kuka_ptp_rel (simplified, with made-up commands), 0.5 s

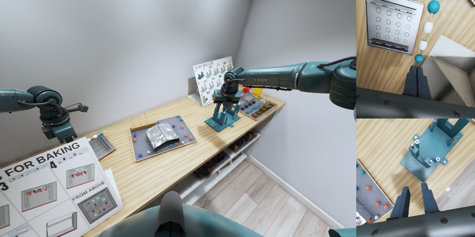R joints 104 29 -125 67 -79 57 40, 641 -248 172, 29 -4 -96, -8 -100 2, 24. L joints 123 59 -143 98 -77 72 -15, 435 391 165, -8 8 -99, -70 -72 0, 1. Torso joints 486. Base. Camera 114 -4 572, 76 -3 -65, -4 -100 0

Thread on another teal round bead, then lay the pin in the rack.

R: PTP_REL {A1 -0.02, A2 -0.07, A3 0.01, A4 -0.07, A5 0.02, A6 0.03, A7 -0.01}
L: PTP_REL {A1 -3.12, A2 0.28, A3 2.50, A4 -2.87, A5 -0.65, A6 0.36, A7 -1.83}
L: GRIP(0.0)
